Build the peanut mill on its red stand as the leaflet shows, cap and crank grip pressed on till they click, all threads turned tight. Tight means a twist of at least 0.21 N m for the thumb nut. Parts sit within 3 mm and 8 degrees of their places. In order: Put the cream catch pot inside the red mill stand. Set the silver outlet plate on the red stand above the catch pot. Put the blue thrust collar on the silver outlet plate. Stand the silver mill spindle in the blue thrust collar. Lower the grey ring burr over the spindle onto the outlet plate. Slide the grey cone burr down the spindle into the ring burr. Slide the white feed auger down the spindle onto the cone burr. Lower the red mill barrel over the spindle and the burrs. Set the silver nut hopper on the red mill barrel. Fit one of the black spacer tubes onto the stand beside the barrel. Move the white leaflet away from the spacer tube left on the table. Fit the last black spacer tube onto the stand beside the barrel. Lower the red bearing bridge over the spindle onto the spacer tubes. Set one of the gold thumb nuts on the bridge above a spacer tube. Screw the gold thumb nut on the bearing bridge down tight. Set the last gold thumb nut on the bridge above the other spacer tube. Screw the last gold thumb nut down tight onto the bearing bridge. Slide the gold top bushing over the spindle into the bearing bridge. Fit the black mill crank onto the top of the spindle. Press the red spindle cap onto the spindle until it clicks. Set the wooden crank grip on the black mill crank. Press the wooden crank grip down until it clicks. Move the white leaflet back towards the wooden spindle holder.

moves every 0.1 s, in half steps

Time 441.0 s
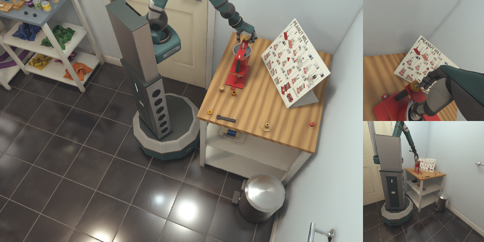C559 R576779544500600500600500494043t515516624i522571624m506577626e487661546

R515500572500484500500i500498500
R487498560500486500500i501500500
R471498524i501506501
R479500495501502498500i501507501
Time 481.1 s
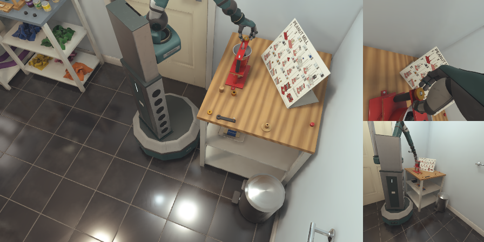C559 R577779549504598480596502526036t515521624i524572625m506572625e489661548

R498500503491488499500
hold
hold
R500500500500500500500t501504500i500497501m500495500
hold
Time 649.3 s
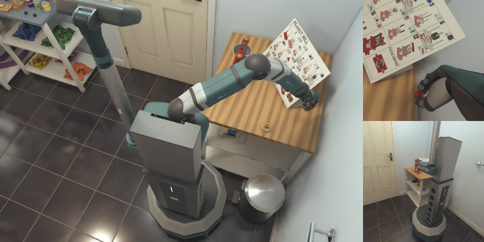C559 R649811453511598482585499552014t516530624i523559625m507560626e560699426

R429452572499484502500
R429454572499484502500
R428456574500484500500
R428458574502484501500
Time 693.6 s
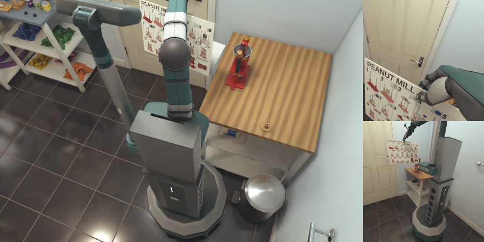C559 R480717528465592519547500588000t515540624i524554625m507552625e488655404

R413574488500480503500
R412576486499480502500
R413574485499480502500
R413574485500480500500
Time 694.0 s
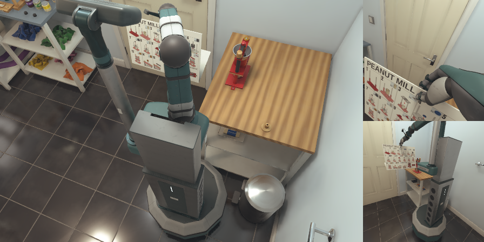C559 R463733525462592514535500594000t515540624i524554625m507552625e488655407

R414574486500480500500
R412576486500480500500
R413576488499480502500
R414574486499480502500
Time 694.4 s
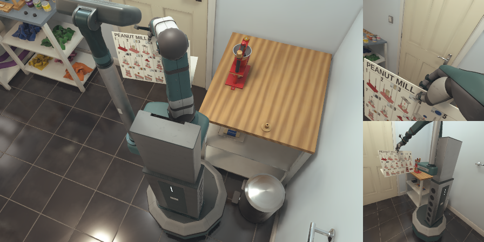C559 R447749522461592508521500598000t515540624i524554625m507552625e486656415

R420568485502482501500
R433556487502486501500
R450542491502490501500
R471522496500494500500
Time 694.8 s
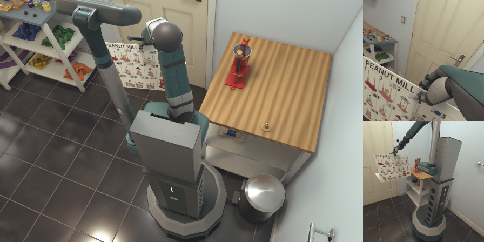C559 R434759520460591505511500599000t515540624i524554625m507552625e481657424

hold
hold
R500498497
hold
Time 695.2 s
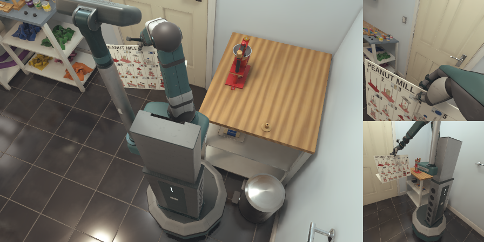C559 R434760519460591504511500599000t515540624i524554625m507552625e481657425

B494500500
B483500500
B470500500
R499496494 B459500500
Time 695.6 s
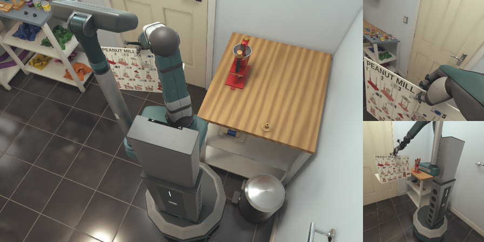C559 R431760512460591504511500599000t515540624i524554625m507552625e479657419

B449500501
B441500501
B435500500
B431500500
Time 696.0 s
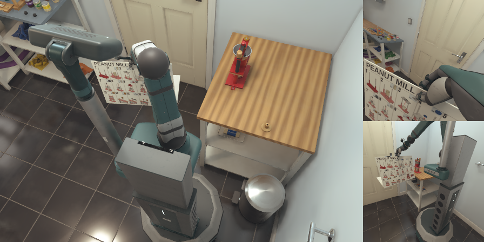C559 R423760488460591504511500599000t515540624i524554625m507552625e471657397

B430500500
B432500501
B437500501
B443500501
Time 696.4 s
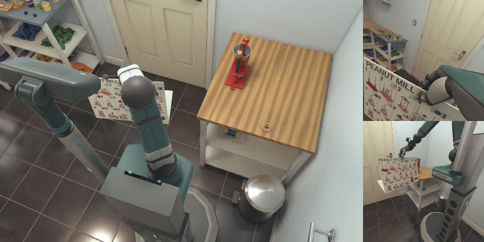C559 R414760462460591504511500599000t515540624i524554625m507552625e462657371

B452500500
B462500500
B474500500
B487500500
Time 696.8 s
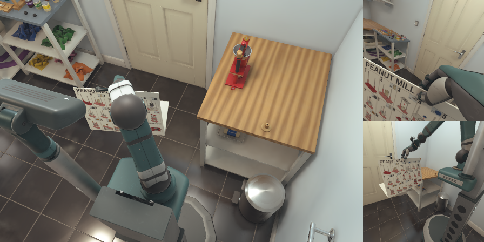C559 R409760449460592504511500599000t515540624i524554625m507552625e457657355

B497500503
B501500509
B501500518
B500500528
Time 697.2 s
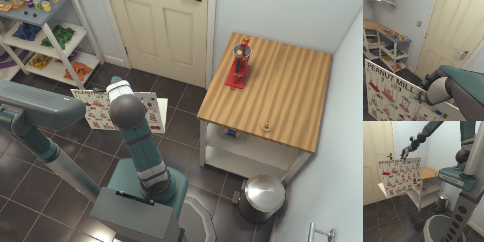C559 R405760447460591503507500600000t515540624i524554625m507552625e456657355

R498498496500500500500 B500500537
R498498499 B500500545
B500500552
B500500559
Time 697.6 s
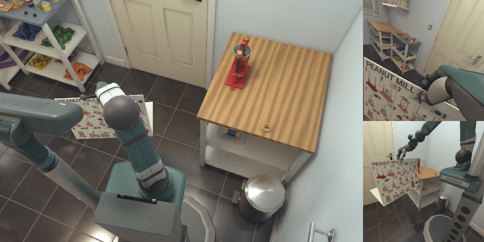C559 R389760439460591497494500600000t515540624i524554625m507552625e452657354

B500500566
R500498500 B500500572
B500500577
B500500580
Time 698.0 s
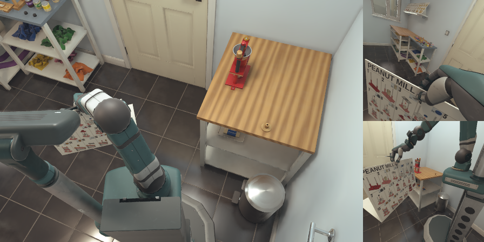C559 R366760422461591489473500596000t515540624i524554625m507552625e445657352

B500500584
R501498498 B500500586
B500500587
B500500588
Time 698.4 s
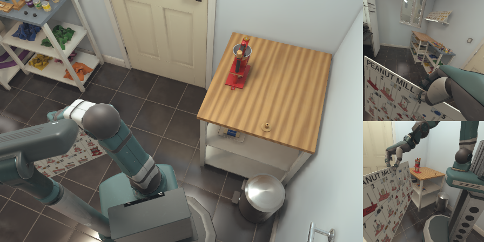C559 R344760396465591480451500587000t515540624i524554625m507552625e439657348

B500500588
B500500585
B500500583
B500500580
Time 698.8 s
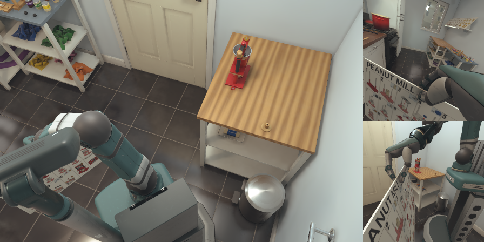C559 R330760367471591472431500572000t515540624i524554625m507552625e433657342

B500500575
B500500570
B500500564
B500500557
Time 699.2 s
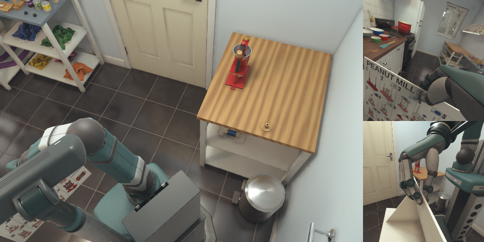C559 R324760341477591467418500558000t515540624i524554625m507552625e430657337

B500500550
B500500543
R500498503 B500500534
B500500525
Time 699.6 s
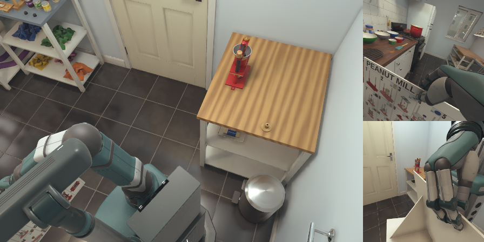C559 R323760326480591465413500549000t515540624i524554625m507552625e428657333

B500500516
R500498503
B501500499
B505500491
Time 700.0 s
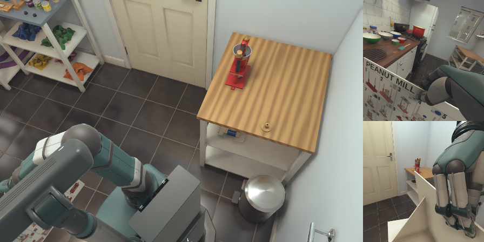C559 R323760323481591464412500547000t515540624i524554625m507552625e428657332

B509500482
B513500474
B516499467
R502498501 B520499461
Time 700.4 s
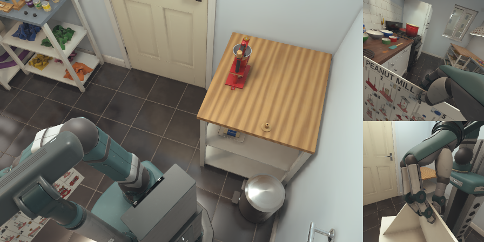C559 R319760338478591466415500553000t515540624i524554625m507552625e425657337

B523499455
B527499448
R500498503 B530498441
B533498436
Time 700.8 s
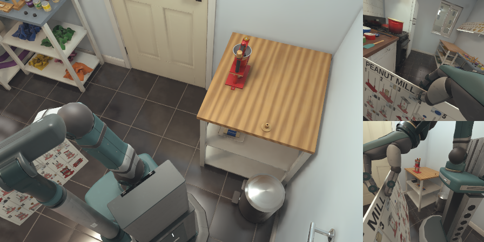C559 R315760367474592470425500566000t515540624i524554625m507552625e420657350

B535498432
R500498503 B537497428
B540497422
Rt502521491i499495498m498490495 B542497420
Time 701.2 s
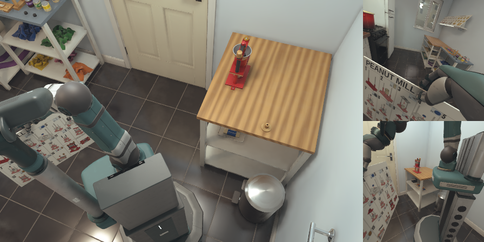C559 R317760408468592476440500580000t515540624i524554625m507552625e416657368

B543497418
B544496414
B545496411
Rm499491496 B545496412
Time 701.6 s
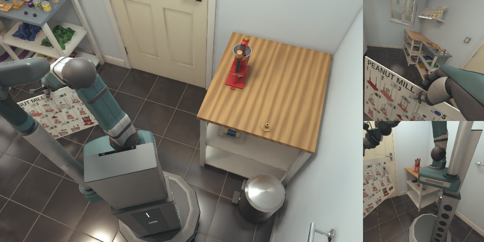C559 R330760454463592485462500593000t515541624i524555625m506552626e416657390

B545496413
B546496412
B545496413
R503498502 B544496415
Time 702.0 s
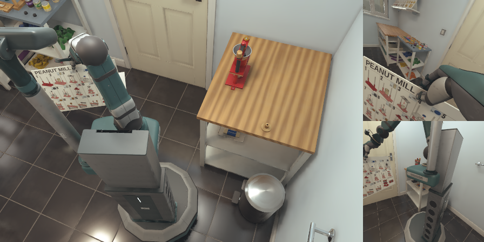C559 R355760496460592494487500599000t515541624i524555625m506553626e422657413

B543496417
B542496420
B540496423
B537497428
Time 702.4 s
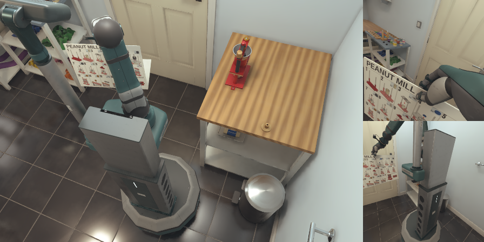C559 R386760528460592504510500599000t515541624i524555625m506553626e432657432

B535497434
B532497438
R501498498t501520492m499490495 B530497443
B527498450
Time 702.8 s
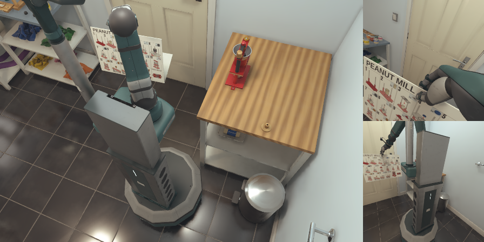C559 R415760547461592511528500596000t515541624i524555625m506553626e443657444

R500498497 B524498457
B519498464
B516499470
B512499477
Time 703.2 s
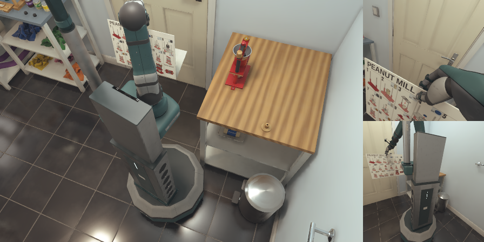C559 R432760556462591515537500593000t515541624i524555625m506553626e451657451

R498496499 B509499483
B505499489
hold
hold
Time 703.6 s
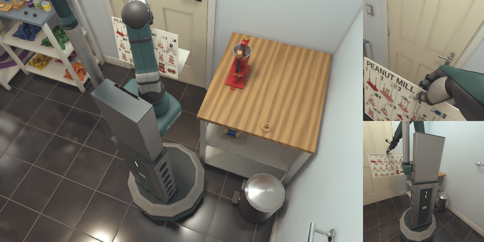C559 R436760558463591516539500592000t515541624i524555625m506553626e454657453

hold
hold
hold
hold
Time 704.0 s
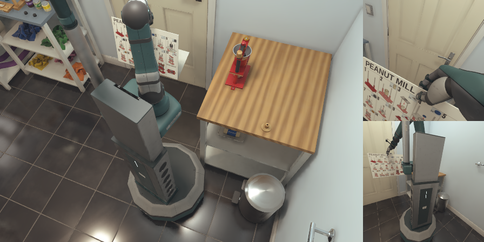C559 R436760557463591516539500592000t515541624i524555625m507553626e454657453

hold
R510476500500502500500 B500500500
R518450498500504500500
R527426497500506500500
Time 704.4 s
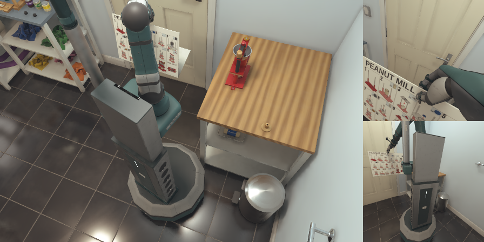C559 R439753557463591516541500591000t515541624i524555625m507553626e454657450

R534416497500508500500
R536410498500508500500
R536410498500508500500
R536410498500508500500
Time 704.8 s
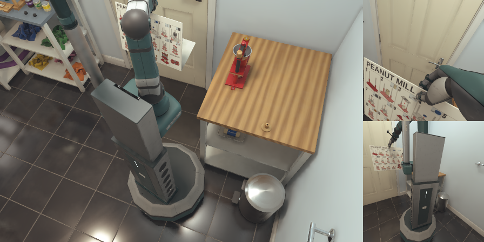C559 R446735557464591519546500589000t515541624i524555625m507553626e455655439

R536410498500508500500
R536410498500508500500
R536410498500508500500
R537410499500508500500
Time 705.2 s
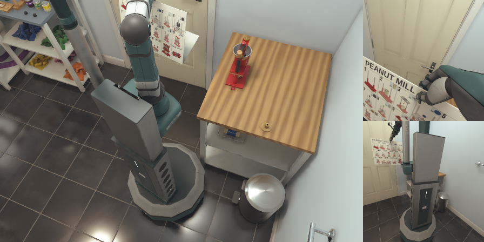C559 R453717557465591521551500586000t515541624i524555625m507553626e455655433

R537412499500508500500
R541412497500508500500
R546414494500510500500
R553418491500512500500
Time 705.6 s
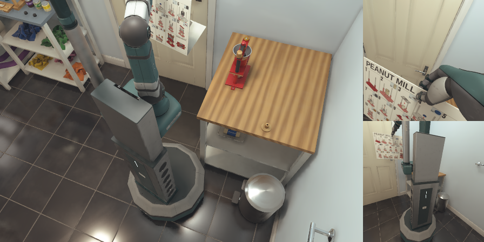C559 R461700556466591523557500582000t515541624i524555625m507553626e455655430

R558424487500512500500
R565432485500514500500
R572438482500516500500
R579448478500518500500
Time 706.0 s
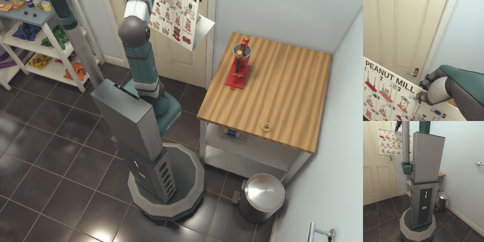C559 R474686553469591527566500575000t515541624i524555625m507553626e455655430

R583456476500520500500
R587464474500520500500
R591472472500522500500
R594482468500522500500
